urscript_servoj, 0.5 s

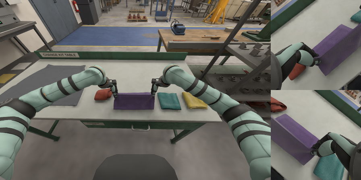R joints 56 45 -42 105 92 -102 93, 492 -107 305, -34 24 -91, 94 9 -33, 0, tips 10 32 105, 18 37 104, 4 42 106. L joints 61 52 -51 106 94 -92 91, 486 120 300, -36 -24 -90, -93 9 34, 0, tips 13 -34 104, 18 -42 105, 3 -41 105. Torso joints 246. Base. Head 0 42. Camera 141 0 752, 65 0 -76, 0 -100 0
servoj([0.9824, 0.7797, -0.7320, 1.8343, 1.6045, -1.7823, 1.6151]) # right
rq_move(255) # right
set_thumb([0.010, 0.032, 0.105]) # right
set_index([0.018, 0.037, 0.104]) # right
set_middle([0.004, 0.042, 0.106]) # right
servoj([1.0612, 0.9096, -0.8900, 1.8578, 1.6341, -1.6009, 1.5844]) # left
rq_move(255) # left
set_thumb([0.013, -0.034, 0.104]) # left
set_index([0.018, -0.042, 0.105]) # left
set_middle([0.003, -0.041, 0.105]) # left
set_torso([0.246])
set_base([0.000, 0.000, 0.0000])
set_head([0.0012, 0.7313])

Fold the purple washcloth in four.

servoj([1.0487, 0.6762, -0.7561, 1.5228, 1.6974, -1.7865, 1.4259]) # right
set_thumb([0.019, 0.072, 0.080]) # right
set_index([0.013, 0.014, 0.088]) # right
set_middle([0.004, 0.026, 0.096]) # right
servoj([1.1106, 0.7991, -0.9158, 1.5719, 1.7527, -1.6256, 1.3972]) # left
set_thumb([0.019, -0.072, 0.080]) # left
set_index([0.014, -0.015, 0.090]) # left
set_middle([0.004, -0.028, 0.097]) # left
set_base([0.000, 0.000, -0.0001])
set_head([-0.0016, 0.7314])
